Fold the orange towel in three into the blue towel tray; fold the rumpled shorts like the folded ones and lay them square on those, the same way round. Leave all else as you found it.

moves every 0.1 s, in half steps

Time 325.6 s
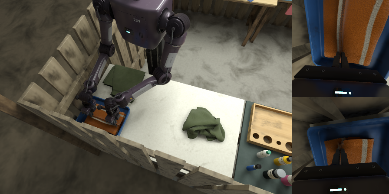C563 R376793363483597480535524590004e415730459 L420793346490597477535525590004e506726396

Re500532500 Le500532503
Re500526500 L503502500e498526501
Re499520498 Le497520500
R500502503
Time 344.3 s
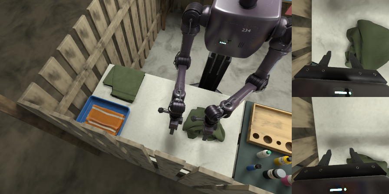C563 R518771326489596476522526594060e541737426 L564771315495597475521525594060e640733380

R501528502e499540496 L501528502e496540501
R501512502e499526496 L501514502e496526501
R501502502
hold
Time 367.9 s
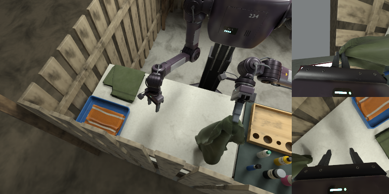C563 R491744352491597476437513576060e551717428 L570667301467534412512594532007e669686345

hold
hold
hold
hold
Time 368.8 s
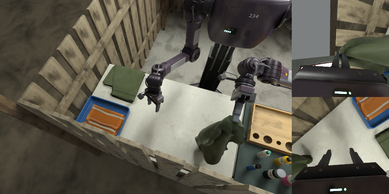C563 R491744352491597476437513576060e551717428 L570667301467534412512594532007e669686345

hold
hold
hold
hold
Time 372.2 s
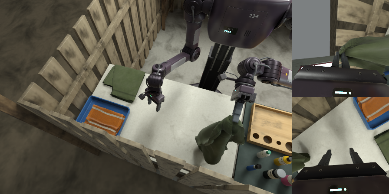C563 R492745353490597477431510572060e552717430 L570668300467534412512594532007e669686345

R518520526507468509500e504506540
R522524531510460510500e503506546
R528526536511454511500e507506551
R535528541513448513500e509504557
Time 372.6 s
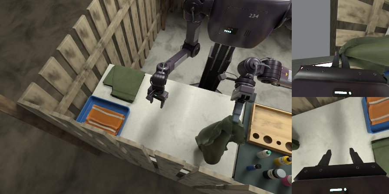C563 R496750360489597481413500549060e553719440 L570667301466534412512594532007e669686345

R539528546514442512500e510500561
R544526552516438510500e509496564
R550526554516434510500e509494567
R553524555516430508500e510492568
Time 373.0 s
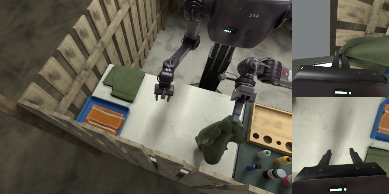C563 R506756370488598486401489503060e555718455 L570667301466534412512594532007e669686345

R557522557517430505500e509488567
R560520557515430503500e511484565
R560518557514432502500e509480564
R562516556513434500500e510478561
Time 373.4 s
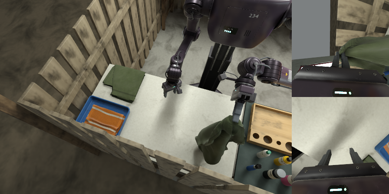C563 R519760382491599492413488451060e557715470 L570667301467534412512594532007e669686345

R560512554510438497500e509476557
R558508551511444494500e508476549
R553506548509448495500e508476542
R545504541506454495500e507478538
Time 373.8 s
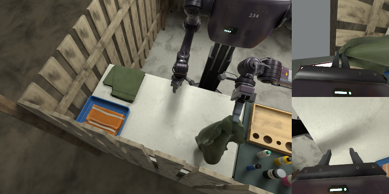C563 R531762393496600497443495418060e559709482 L570667301466534412512594532007e669686345

R537502534505464493500e505482529
R531502526503472495500e505486522
R523502520503480498500
R513500513502488499500
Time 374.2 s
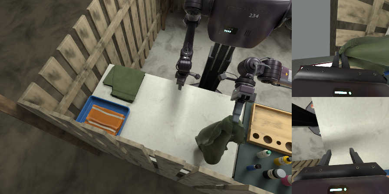C563 R538762399500600500462500407060e559706487 L570667301466534412512594532007e669686345

R505500506
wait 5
R500502503
hold
R500500503
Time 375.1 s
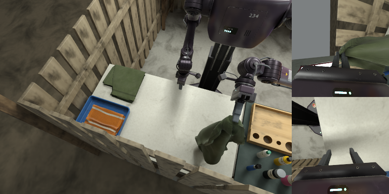C563 R539762400500600500464500407060e560705488 L570667301466534412512594532007e669686345

hold
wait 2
Le488506501
hold
Le481506502
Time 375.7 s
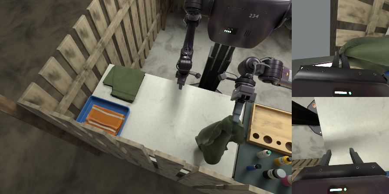C563 R539762400500600500464500407060e560705488 L570667301466534412512594532007e668687345

hold
Le477504500
L501500504
L495498509500506500500e481506502
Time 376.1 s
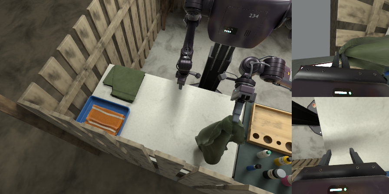C563 R539762400500600500464500407060e560705488 L570667301466534412512594532007e664687345

L487498516500510500500e485506504
L482498522502512499500e492508503
L479500525502516499500e497506505
L477500526501518502500
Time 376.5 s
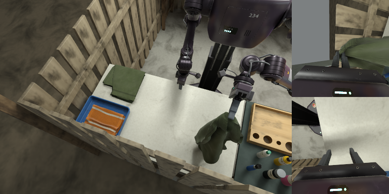C563 R539762400500600500464500407060e560705488 L566668304458535416516593532007e662689346

L477498529500518500500
L474498531502520499500
L472498532502522499500
L470500534502522499500
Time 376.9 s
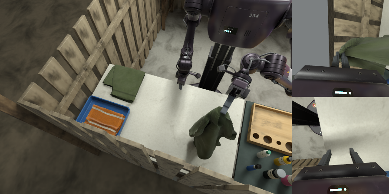C563 R539762400500600500464500407060e560705488 L560668310446537424521593530007e660691348

L469500535502524499500
L467498536502526499500
L467498536502524499500e496488488
L466500537502524499500e500482484
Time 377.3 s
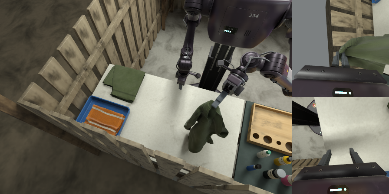C563 R539762400500600500464500407060e560705488 L553668318434539436528592527007e657691347

L466500537502526499500
L467498539502528499500
L465498540500528497500
L464498538500526497500
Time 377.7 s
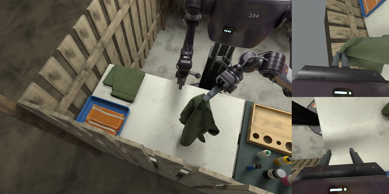C563 R539762400500600500464500407060e560705488 L545668325423541451534591522007e656689346

L464500538502526499500
L464498538502526499500
L466498537500528497500
L467500539499526498500
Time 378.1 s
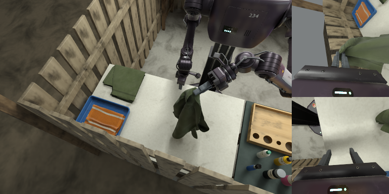C563 R539762400500600500464500407060e560705488 L536668333416543468540590515007e651688345

L468500538500526500500
L467498536502526499500
L469498535500524497500
L470500534500522497500
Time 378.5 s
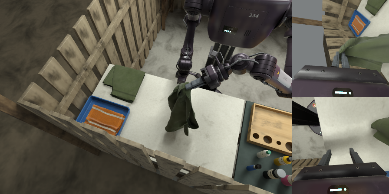C563 R539762400500600500464500407060e560705488 L529668341412544484543590508007e646686344

L472500532499522498500
L474500531499520498500
L477500529502520499500
L477498526502518499500
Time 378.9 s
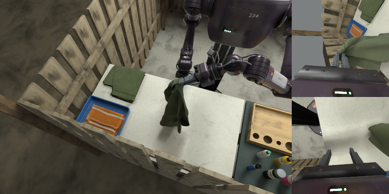C563 R538762400500600500464500407060e560705488 L522668347411546499546589501007e641684344

L479498525499516498500
L482498522499514498500
L485498520500512500500
L493500513500508500500
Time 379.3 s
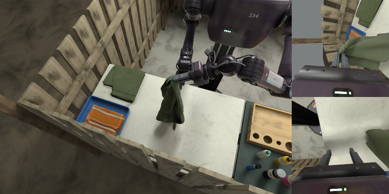C563 R538762400500600500464500407060e560705488 L518668352412547508547588496007e636682344

L499500506
hold
hold
hold
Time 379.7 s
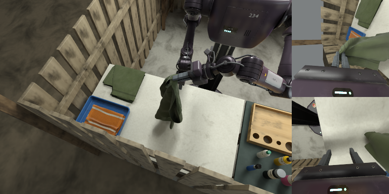C563 R538762400500600500464500407060e560705488 L517668352412547509547588495007e636682344

hold
hold
L504500502
hold
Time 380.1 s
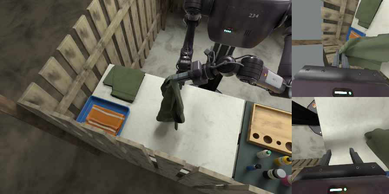C563 R538762400500600500464500407060e560705488 L517668352412547509547588495007e636682344

hold
hold
hold
hold
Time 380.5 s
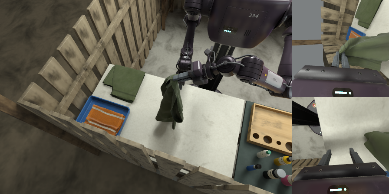C563 R538762400500600500464500407060e560705488 L518668352412547509547588495007e636682344

hold
hold
hold
L498520491500502500500
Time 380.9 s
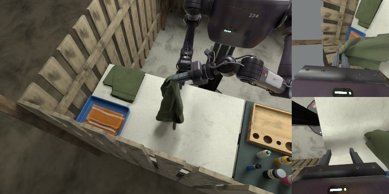C563 R538762400500600500464500407060e560705488 L518668352412547509547588495007e636682344

L494540479500504500500
L493548475499504498500
L494546477499504498500
L494546479500504497500
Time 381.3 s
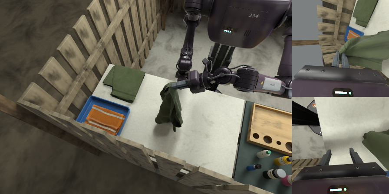C563 R538762400500600500464500407060e560705488 L516678347413548512548588493007e638684345

L494548479500504497500
L495546481498504497500e498508507
L495546481498504497500
L494544482500504497500
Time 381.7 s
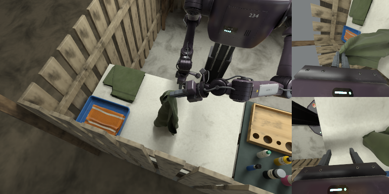C563 R538762400500600500464500407060e560705488 L514689342415551514550586491007e638686346

L496546482499504496500
L498544484499504496500
L499544486499504496500
L499544488499504496500
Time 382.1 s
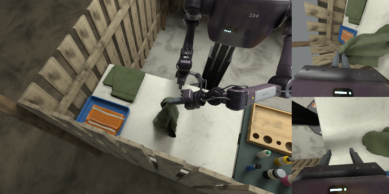C563 R538762400500600500464500407060e560705488 L513699338417553517552585490007e637686346

L500544490498504494500
L500544490
L501544492499502496500
L505546493498504494500
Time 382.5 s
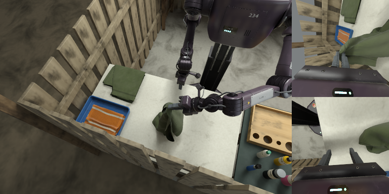C563 R538762400500600500464500407060e560705488 L512709335420557519555582488007e636686347

L509542493498504494500
L515542490498504494500
L520544490498504494500
L526544487497502492500
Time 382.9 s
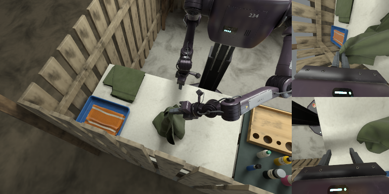C563 R538762400500600500464500407060e560705488 L515719333423561520559580485007e637686346

L529544485498502491500
L533542484498504491500
L536542484497504492500
L540542483497504492500
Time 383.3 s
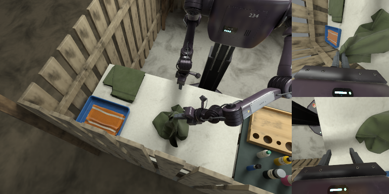C563 R538762400500600500464500407060e560705488 L522728329427566521563575482006e639686346

L542544482497504490500
L544542481497502490500
L544540481497502492500
L545544483498504491500
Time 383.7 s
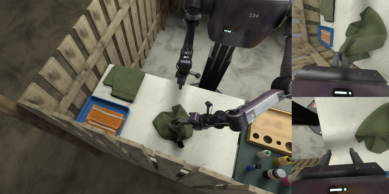C563 R538762400500600500464500407060e560705488 L531738325433571521568571479006e643686345

L543542484497504490500
L543540484497502490500
L543540484495502491500
L540540486495502491500
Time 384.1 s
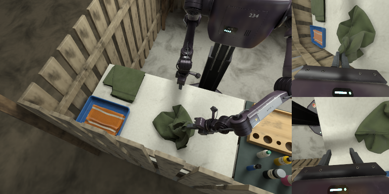C563 R538762400500600500464500407060e560705488 L540747321438576521572565475006e646686344

L537540486498502491500
L534538486498502491500
L533538487495502491500
L533536487495502491500
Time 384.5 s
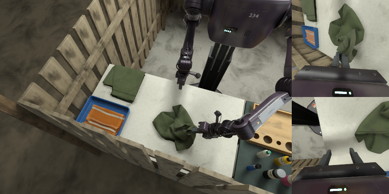C563 R538762400500600500464500407060e560705488 L548756317444580520576559473006e647686344

L533538487497500492500
L531536488497500492500
L533536490497502490500
L533536487495502491500
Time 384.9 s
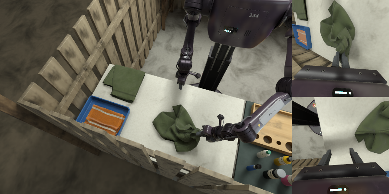C563 R539762400500600500464500407060e560705488 L555764314450584519579554471006e647686344

L531536488497500492500
L533536490498500491500
L533536490497502490500
L531534488495502491500
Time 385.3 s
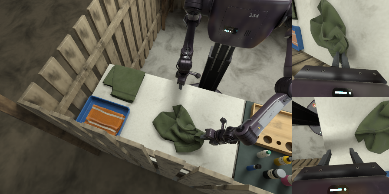C563 R539762400500600500464500407060e560705488 L562772311455588517582548469006e646686344

L533534487495500491500
L534534488495500491500
L533534490495500491500
L533534490495500491500
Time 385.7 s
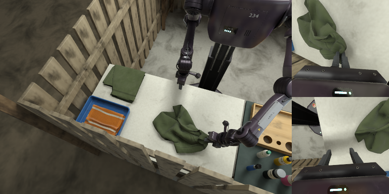C563 R539762400500600500464500407060e560705488 L569780308461591515585541468006e645686344

L531532488497500492500
L530532489497502492500
L530532489495500491500
L531532488497500490500
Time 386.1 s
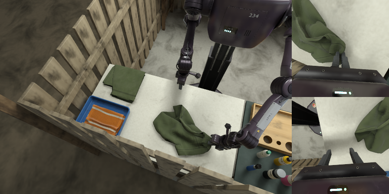C563 R539762400500600500464500407060e560705488 L575787305467594512587535466006e642686345

L531528491498500491500
L519516495498500494500
L507506499
hold
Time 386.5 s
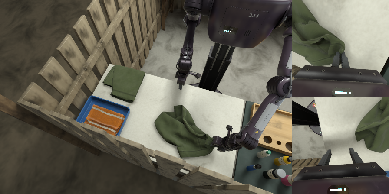C563 R538762400500600500464500407060e560705488 L579791304471595512589531466006e638686346

hold
hold
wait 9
Le508506501
R501500502e499512498 Le518514496
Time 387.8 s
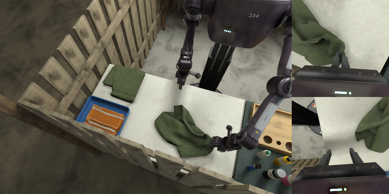C563 R538762400500600500464500407060e560705488 L579791304471595511589531466006e638686346

R501498502e499520498 Le525518493
Re500526497 L501498502e529522492
Re500532497 Le531526491
Re500536497 Le529528492
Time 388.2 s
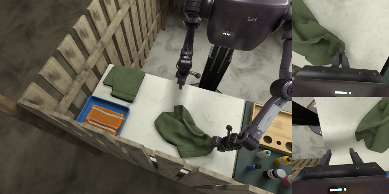C563 R539762400500600500464500407060e560711488 L579791304471595511589531466006e644691344

Re501540494 Le528530491
Re501542494 Le525528493
Re499542493 Le522528493
Re499540493 Le518526494
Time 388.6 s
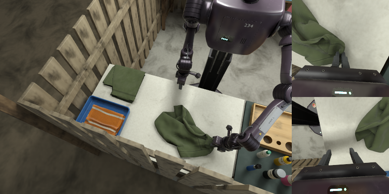C563 R539762400500600500464500407060e560720487 L579791304471595511589531466006e650698342

R501502502e499536493 Le513524494
Re499530493 L501500502e509518495
Le508512497
L501502502
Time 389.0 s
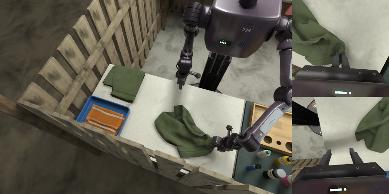C563 R539762400500600500464500407060e560726486 L579791304471595511589531466006e653702341

hold
hold
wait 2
L501500502
hold
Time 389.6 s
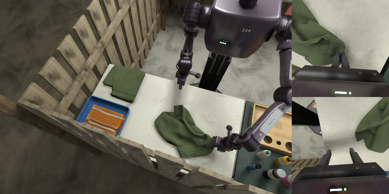C563 R539762400500600500464500407060e560726486 L579791304471595511589531466006e652702341

R497500487498508501503
R489498460494522502500
R486498440491530502504
R488498436493534501500
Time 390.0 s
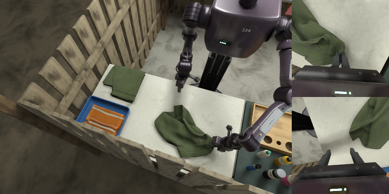C563 R537762392499600497451496413064e557731479 L579791304471595511589531466006e652702341

R486498437493534501500
R486498437490532500500
R489500437490530500504
R491500436492530499500
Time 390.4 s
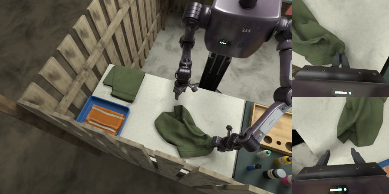C563 R534762378497600491431492428068e552736467 L579791304471595511589531466006e653702341

R491500436490528497500
R492500438490528497500
R494498454492520499500
R498498478496510501500e513504477
